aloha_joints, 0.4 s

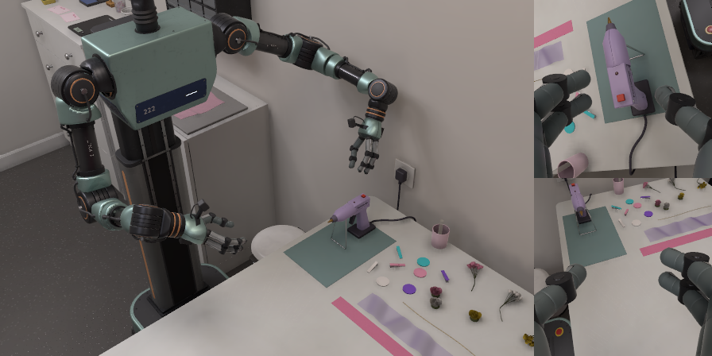R joints 9 9 108 64 -88 33, 507 -80 1041, 26 83 -50, 96 -29 0, 64, tips 0 -41 145, 12 40 146, -12 40 146. L joints -4 63 88 100 -78 -29, 444 426 974, 17 -58 -80, -90 24 -36, 56, tips 0 37 146, 12 -36 147, -12 -36 147. Torso joints 799. Camera 1469 -655 2030, -65 47 -59, 62 79 -6
[-0.064, 1.101, 1.536, 1.742, -1.355, -0.497, 0.44, 0.000, 0.037, 0.146, 0.012, -0.036, 0.147, -0.012, -0.036, 0.147, 0.164, 0.152, 1.884, 1.123, -1.529, 0.575, 0.51, 0.000, -0.041, 0.145, 0.012, 0.040, 0.146, -0.012, 0.040, 0.146, 0.799]

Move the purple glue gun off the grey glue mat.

[0.141, 0.860, 1.469, 1.437, -1.601, -0.206, 0.44, 0.000, 0.038, 0.145, 0.012, -0.036, 0.147, -0.012, -0.036, 0.147, 0.163, 0.151, 1.885, 1.123, -1.529, 0.575, 0.51, 0.000, -0.041, 0.145, 0.012, 0.040, 0.146, -0.012, 0.040, 0.146, 0.799]
